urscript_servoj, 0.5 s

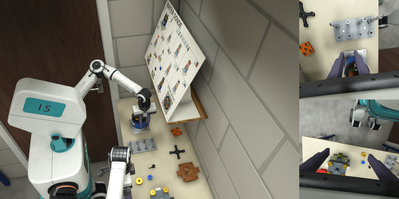R joints 139 52 -100 124 -49 97 -108, 295 -195 262, 0 0 -100, 0 100 0, 128. L joints 120 40 -121 97 -69 78 -44, 480 226 113, 0 2 -100, -100 4 0, 32. Torso joints 341. Base. Camera 280 -642 1254, 18 67 -72, 97 -25 1
servoj([2.4277, 0.8991, -1.7512, 2.1585, -0.8578, 1.6967, -1.8855]) # right
rq_move(0) # right
servoj([2.0931, 0.6997, -2.1142, 1.6921, -1.2105, 1.3674, -0.7629]) # left
rq_move(191) # left
set_torso([0.341])
set_base([0.000, 0.000, 0.0000])

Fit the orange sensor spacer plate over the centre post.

servoj([2.4258, 0.9010, -1.7524, 2.1614, -0.8600, 1.6941, -1.8852]) # right
servoj([1.9654, 0.5819, -2.1240, 1.7502, -1.4694, 1.2672, -1.1840]) # left
rq_move(110) # left
set_torso([0.342])
